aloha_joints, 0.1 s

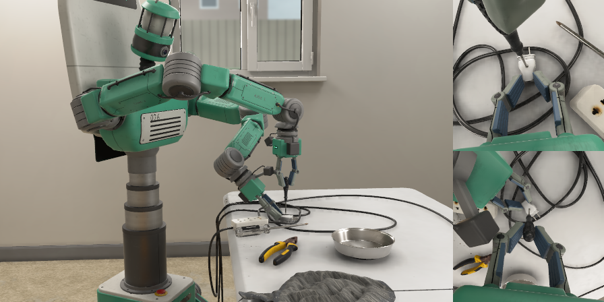R joints 109 11 58 74 -63 -70 -83, 587 -96 860, -1 0 -100, 70 72 -1, 16. L joints 85 -12 69 76 46 82 -68, 559 -97 758, 68 14 -72, 20 -98 0, 17. Torso joints 225. Base. Camera 1001 -1444 1168, -41 90 -15, 91 41 -1
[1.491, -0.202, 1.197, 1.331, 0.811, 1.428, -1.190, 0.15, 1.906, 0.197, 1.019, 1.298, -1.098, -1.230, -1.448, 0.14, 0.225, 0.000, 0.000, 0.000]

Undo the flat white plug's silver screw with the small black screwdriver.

[1.490, -0.202, 1.197, 1.329, 0.812, 1.427, -1.192, 0.08, 1.944, 0.182, 0.957, 1.310, -1.036, -1.187, -0.979, 0.07, 0.225, 0.000, 0.000, 0.000]
